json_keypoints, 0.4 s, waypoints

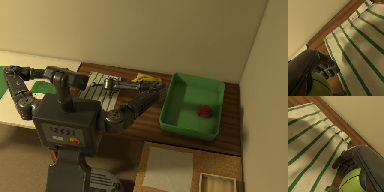R 458 -77 844, 2 1 -100, 99 11 2, 37, tips 15 21 125, 21 73 125, 4 73 126, -13 74 122, -27 75 109. L 471 137 843, -2 1 -100, -99 10 2, 37, tips 15 -21 124, 21 -73 126, 4 -73 125, -12 -73 122, -27 -75 110. Base. Camera -832 -498 2248, 68 11 -72, 18 -98 2
{"right": {"points": [455.8, -78.1, 963.5, 429.2, -80.2, 843.1, 486.2, -74.0, 844.0], "thumb": [15.3, 20.5, 124.6], "index": [20.8, 73.2, 125.3], "middle": [3.7, 72.7, 125.7], "ring": [-12.6, 73.5, 121.6], "little": [-27.1, 75.3, 108.9]}, "left": {"points": [473.4, 135.9, 963.0, 442.7, 139.5, 843.6, 499.4, 133.6, 842.4], "thumb": [15.1, -20.6, 124.2], "index": [21.1, -72.7, 125.6], "middle": [3.9, -72.7, 125.1], "ring": [-12.3, -73.4, 121.9], "little": [-27.1, -75.0, 109.5]}, "base": [0.0, 0.0, 0.000]}

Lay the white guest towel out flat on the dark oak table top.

{"right": {"points": [349.8, -79.6, 952.1, 321.5, -80.3, 832.0, 378.9, -75.4, 832.3], "thumb": [15.4, 19.8, 123.9], "ring": [-12.4, 73.7, 121.3], "little": [-27.0, 75.4, 108.9]}, "left": {"points": [355.8, 142.1, 950.2, 322.8, 145.2, 831.3, 379.9, 140.6, 829.2], "thumb": [15.0, -20.7, 124.2], "index": [21.0, -73.4, 125.1], "ring": [-12.3, -73.5, 122.0], "little": [-27.8, -74.7, 110.1]}, "base": [-0.1, 0.0, 0.000]}
